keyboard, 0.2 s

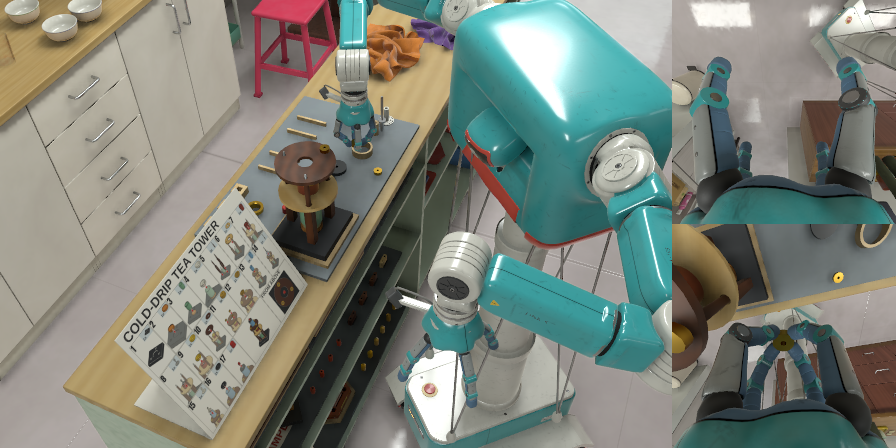R -4 1084 1269, 0 100 0, 99 0 12, 16, tips 0 -16 122, 15 0 122, 0 14 122, -15 0 121. L 124 905 561, 0 100 0, -34 0 94, 126, tips 0 73 123, 73 0 123, 0 -73 123, -73 0 123. Base. Camera 2118, -4 73 68, 100 5 0

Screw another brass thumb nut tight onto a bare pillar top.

R> a14 r24 s35 q12 x15
